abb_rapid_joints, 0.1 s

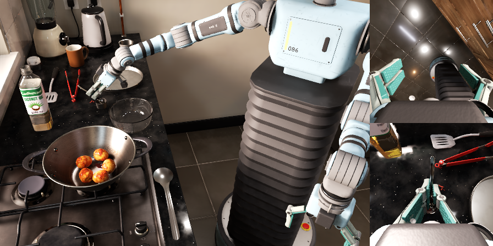R joints 5 64 53 39 -44 39, 332 -757 67, 32 -58 -75, -86 -51 3, 5. L joints 63 0 41 0 -104 0, 552 211 117, 0 0 -100, 0 -100 0, 120. Torso joints 421. Camera 1098 182 793, -67 -42 -61, -54 84 1
T_ROB_R: MoveAbsJ [5.1,63.6,52.9,39.1,-44.0,38.9], vmax, fine, tool0;
T_ROB_R: g_MoveTo 5.0;
T_ROB_L: MoveAbsJ [62.7,-0.1,41.1,-0.1,-103.7,0.0], vmax, fine, tool0;
T_ROB_L: g_MoveTo 120.0;
Set_torso [420.9];

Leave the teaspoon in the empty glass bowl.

T_ROB_R: MoveAbsJ [15.2,62.1,44.3,42.4,-48.6,26.1], vmax, fine, tool0;
T_ROB_R: g_MoveTo 0.0;
T_ROB_L: MoveAbsJ [62.9,-0.1,40.7,0.0,-103.6,0.0], vmax, fine, tool0;
